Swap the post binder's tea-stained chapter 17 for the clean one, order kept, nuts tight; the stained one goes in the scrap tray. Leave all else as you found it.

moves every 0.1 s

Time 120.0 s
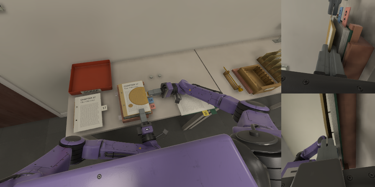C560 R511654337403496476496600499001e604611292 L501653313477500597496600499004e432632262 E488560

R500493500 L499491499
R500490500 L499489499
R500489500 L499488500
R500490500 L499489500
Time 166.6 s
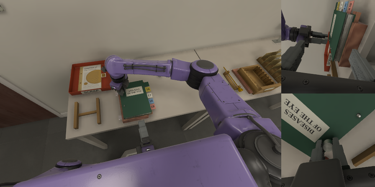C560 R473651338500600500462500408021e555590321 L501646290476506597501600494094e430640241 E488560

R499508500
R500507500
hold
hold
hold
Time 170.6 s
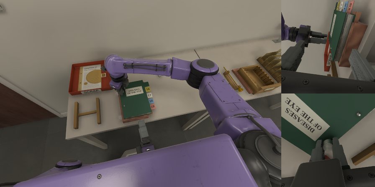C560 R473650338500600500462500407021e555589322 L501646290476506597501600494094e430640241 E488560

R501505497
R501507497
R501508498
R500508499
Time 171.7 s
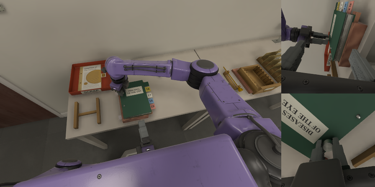C560 R473652338500600500462500407021e555589322 L501646290476506597501600494094e430640242 E488560

R500496500
R500494500
R500493500
hold
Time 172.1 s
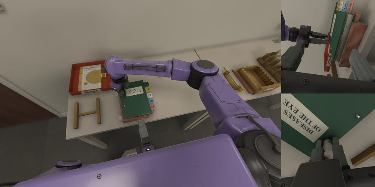C560 R473651338500600500462500407021e556589321 L501646290476506597501600494094e430640241 E488560

R500497500
R500499500
hold
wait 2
R501501501
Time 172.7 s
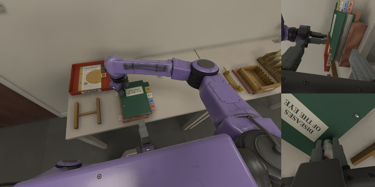C560 R473650338500600500462500407021e556589322 L501646290476506597501600494094e430640241 E488560

R501503501
R501506502
R501508501
R501509501
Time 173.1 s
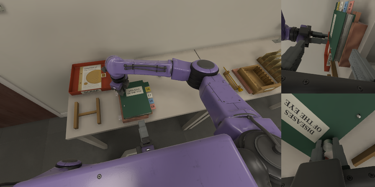C560 R474651338500600500462500407021e556589321 L501646290476506597501600494094e430640241 E488560

R500508500
R500507500
hold
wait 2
R500505500
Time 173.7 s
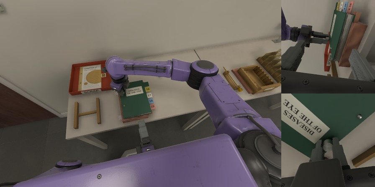C560 R473652339500600500462500407021e555590322 L501646291476506597501600494094e430640242 E488560

R500503500
R500500500
R500496500
R500494500
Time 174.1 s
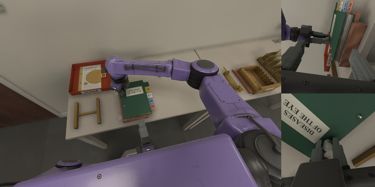C560 R474652338500600500462500407021e556589321 L501646290476506597501600494094e430640241 E488560

R500493500
R501495500
Re500501500
hold
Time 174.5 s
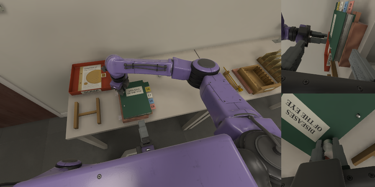C560 R474650338500600500462500407021e556588322 L501646290476506597501600494094e430640241 E488560

hold
hold
R499500500
R498501499
R497503499
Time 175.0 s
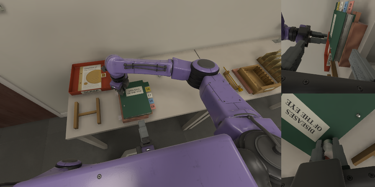C560 R474650338500600500462500407021e556589322 L501646290476506597501600494094e430640241 E488560

R497505499
R497507500
R498509500
R499508499
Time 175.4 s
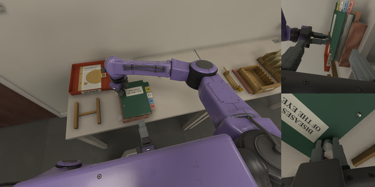C560 R473652338500600500462500407021e555589321 L501646290476506597501600494094e430640241 E488560

R500506499
hold
hold
R500502500500525500500e500500500
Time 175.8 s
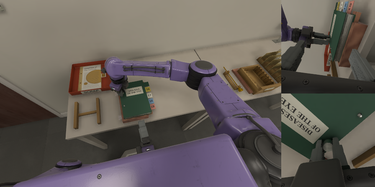C560 R473653338500600500462500408021e555590321 L501646290476506597501600494094e430640241 E488560

R500502500500550500500
R500502500500571500500e500492502
R500502499500578500500
R500502499500581500500e500491502
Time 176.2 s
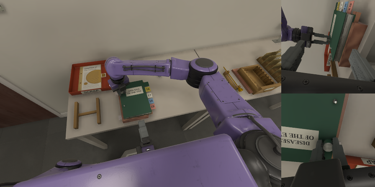C560 R473653338500600500410500456021e554588322 L501646290476506597501600494094e430640241 E488560

R500501499500581500500
R500501499500581500500e500490502
R500501499500581500500
R500501499500581500500e498488502
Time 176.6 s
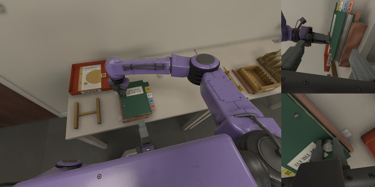C560 R473653338500600500405500532021e554584323 L501646290476506597501600494094e430640241 E488560

R499501499500581500500
R499501499500581500500e495486502
R499501499500581500500
R499501500500581500500e497487501
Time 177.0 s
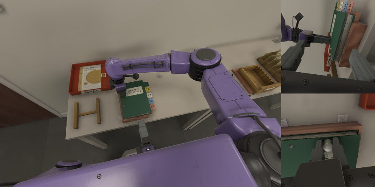C560 R473653338500600500477500597021e553579323 L501646290476506597501600494094e430640241 E488560

R499501500500581500500
R499501500500581500500e494486501
R499501500500581500500 Le500500503
R499501500500581500500e495484500
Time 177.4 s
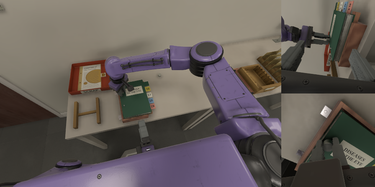C560 R473653338500600500553500585021e551573324 L501645290476506597501600494094e430640242 E488560

R499501500500581500500
R499501500500581500500e493484499
R499501500500580500500
R499501500500580500500e492483498
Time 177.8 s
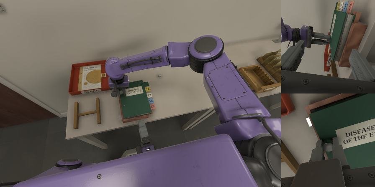C560 R473653338500600500599500512021e549567324 L501646290476506597501600494094e430640242 E488560

R499501500500580500500
R499501500500581500500e490480496
R499501500500577500500
R500501500500556500500e493487497
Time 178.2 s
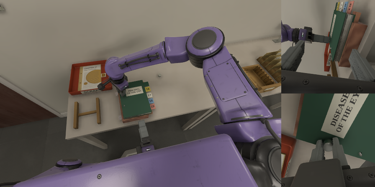C560 R473653338500600500565500424021e546561322 L501646290476506597501600494094e430640242 E488560

hold
R500501500500512500500
hold
hold
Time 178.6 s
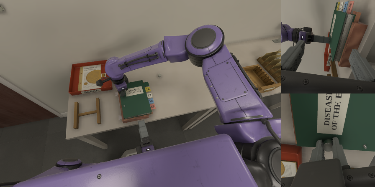C560 R473654338500600500549500413021e545559322 L501646290476506597501600494094e430640242 E488560

hold
R500501500500499500511
hold
hold
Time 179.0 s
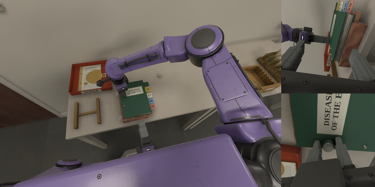C560 R473654338500600500550500413032e545559322 L501646290476506597501600494094e430640242 E488560

hold
R500499500500486500500
R500499500500463500500e507509502
R500500500500440500500
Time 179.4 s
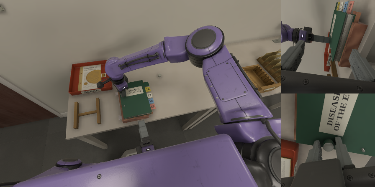C560 R473654338500600500567500426032e545560322 L501646290476506597501600494094e430640242 E488560

R500500500500426500500e511520504
R500500500500421500500
R500500500500420500500e512521503
R500500500500420500500e510523503
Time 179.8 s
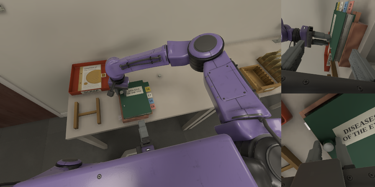C560 R473654338500600500600500502032e549566323 L501646290476506597501600494094e430640242 E488560

R500500500500420500500
R500500500500419500500e506521501
R500500500500419500500
R500500500500419500500e505519500
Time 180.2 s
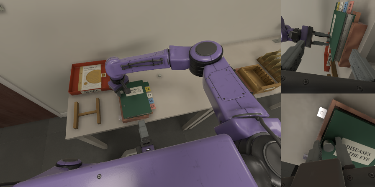C560 R473653338500600500560500580032e551572324 L501646290476506597501600494094e430640242 E488560

R500500500500420500500
R500500500500420500500e504518499
R500501500500420500500
R500501500500419500500e504518498
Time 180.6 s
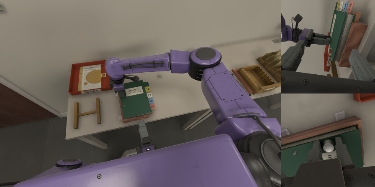C560 R473654338500600500487500599032e553578323 L501646290476506597501600494094e430640242 E488560

R500500500500419500500
R500500500500419500500e503516498
R500500500500420500500e504517497
R500500500500420501500
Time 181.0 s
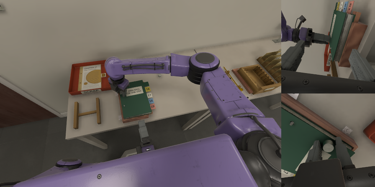C560 R473654338500600500414500552032e554583323 L501646290476506597501600494094e430640242 E488560

R500500500500420501500e503515497
R500500500500419500500
R500500500500419500500e501513497
R500501500501419500500e501513497
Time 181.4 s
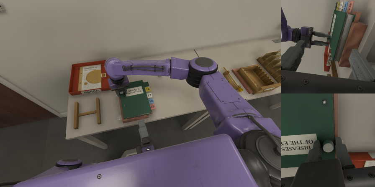C560 R473654338500600500411500455032e554587322 L501646290476506597501600494094e430640242 E488560

R500500500500419501500e502516496
R500500500500433500500
R501500500500457500500
R500500500500480500468
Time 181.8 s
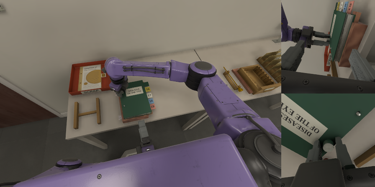C560 R473654338500600500459500409032e554591321 L501646290476506597501600494094e430640242 E488560

hold
hold
hold
R500500500500513500500
R500500500500537500500e500496501
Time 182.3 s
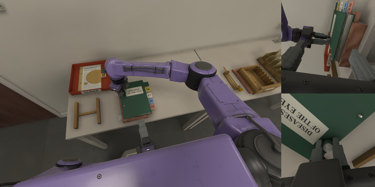C560 R473654338500600500462500408021e554591321 L501646290476506597501600494094e430640242 E488560

R500500500500560500500
R500500500500574500500e499490503
R500500500500579500500e499489503
R500500500500580500500
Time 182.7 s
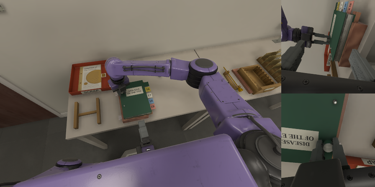C560 R473654338500600500410500457021e554588322 L501646290476506597501600494094e430640242 E488560

R500500500500581500500e498487503
R500500500500581500500e497487503
R500500500500581500500
R500499500500580500500e499488502
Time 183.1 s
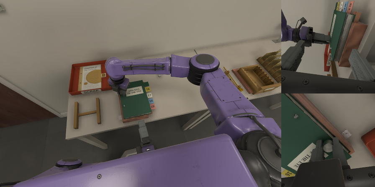C560 R473654338500600500410500544021e554583323 L501646290476506597501600494094e430640242 E488560

R500499500500580500500
R500499500500581500500e496486502
R500499500500581500500
R500499500500581500500e497486501
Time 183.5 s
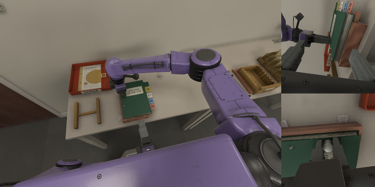C560 R473654338500600500478500597021e553578323 L501646290476506597501600494094e430640242 E488560

R500499500500580500500
R500499500500581500500e494486501
R500499500500581500500
R500499500500581500500e494482501
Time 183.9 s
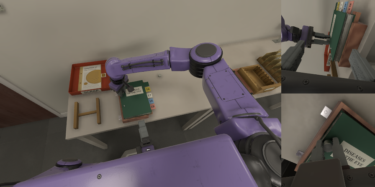C560 R473653338500600500562500578021e551573324 L501646290476506597501600494094e430640242 E488560

R500499500500580500500
R500499500500580500500e493483499
R500499499500580500500
R500499499500581500500e492483498
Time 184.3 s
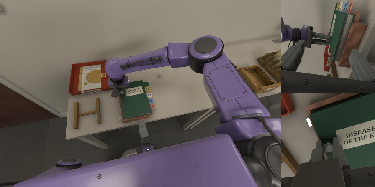C560 R473654338500600500600500501021e549567323 L501646290476506597501600494094e430640242 E488560

R500499500500581500500
R500499500500581500500e490479496
R500499500500567500500
R500499500500544500500
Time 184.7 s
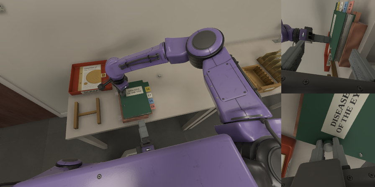C560 R473654338500600500565500424021e546561322 L501646290476506597501600494094e430640242 E488560

hold
hold
hold
hold
hold
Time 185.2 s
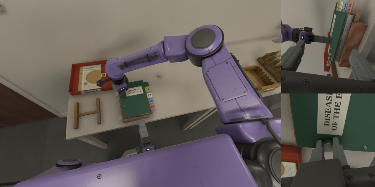C560 R473654338500600500550500413021e545559322 L501646290476506597501600494094e430640242 E488560

hold
R500498499
hold
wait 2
R500498500500500500511
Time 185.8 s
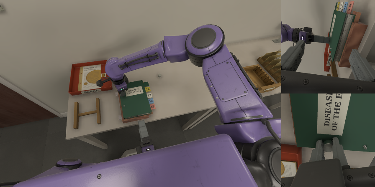C560 R473654338500600500550500413024e545559322 L501646290476506597501600494094e430640242 E488560

hold
hold
hold
R500501500500496500500
R500501500500475500500e505509502
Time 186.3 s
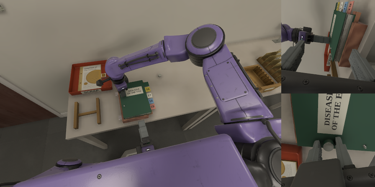C560 R473653338500600500550500414032e545559322 L501646290476506597501600494094e430640242 E488560

R500500499500451500500e509517504
R501500500500431500500
R501500500500423500500e511521504
R500501500500420500500e510522503
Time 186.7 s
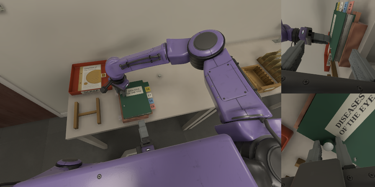C560 R473653338500600500591500459032e548564323 L501646290476506597501600494094e430640242 E488560

R500500500500420500500
R500500500500419500500e507520502
R500500500500420500500e507519501 Le500501500
R500500499500419500500
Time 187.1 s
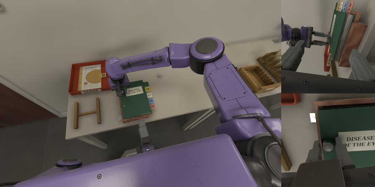C560 R473653338500600500589500546032e551570324 L501646290476506597501600494094e430640242 E488560

R500500500500420500500e505519500
R500500500501419500500
R500501500500420500500e505519499
R500500500501419500500e503517499
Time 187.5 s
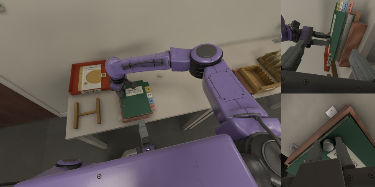C560 R473653338500600500520500598032e552575324 L501646290476506597501600494094e430640242 E488560

R500500500500420500500e505519498
R500500500500419500500
R500500500500419500500e502515498
R500500500501419500500e502514498
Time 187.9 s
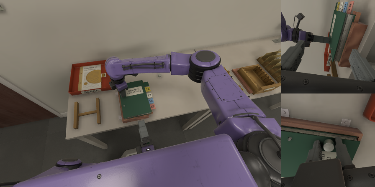C560 R473653338500600500445500584032e553581323 L501646290476506597501600494094e430640242 E488560

R500500500500420500500e503516497
R501500500500420500500
R500500500500420500500e502515497
R500500500500419500500
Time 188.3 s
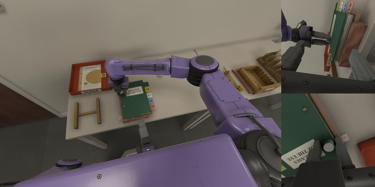C560 R473653338500600500400500499032e554586322 L501646290476506597501600494094e430640242 E488560

R500500500500419500500e502515496
R500500500500419501500
R500500500500424501500e502514496
R500500500500444500500
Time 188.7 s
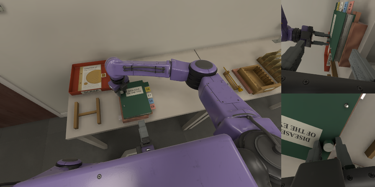C560 R473654338500600500438500421032e555590321 L501646290476506597501600494094e430640242 E488560

R500500500500468500468
hold
hold
hold
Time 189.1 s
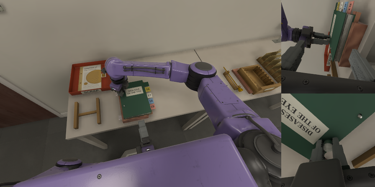C560 R473654338500600500462500407021e555591321 L501646290476506597501600494094e430640242 E488560

R500500500500505500500
R500500500500525500500e500497501
R500500500500550500500
R500500500500569500500e500490503
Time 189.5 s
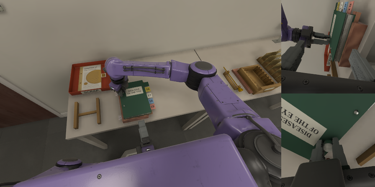C560 R473654338500600500451500413021e555590321 L501646290476506597501600494094e430640242 E488560

R500500500500577500500
R500500500500580500500e499489503
R500500500500580500500
R500500500500581500500e500490502
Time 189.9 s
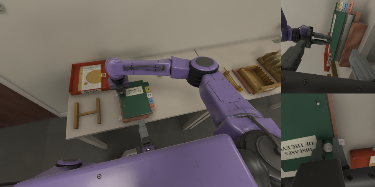C560 R473653338500600500402500478021e554586322 L501646290476506597501600494094e430640242 E488560

R500500500500581500500
R501500500500581500500e499489502
R501500500500580500500
R501500500500580500500e497486502
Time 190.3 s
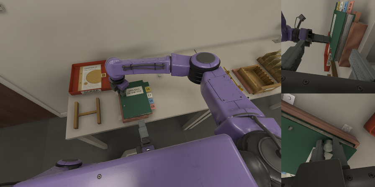C560 R473653338500600500429500571021e554582323 L501646290476506597501600494094e430640242 E488560

R501500500500580500500
R501500500500581500500e495485502
R500500500500581500500e497486501
R500500500500581500500
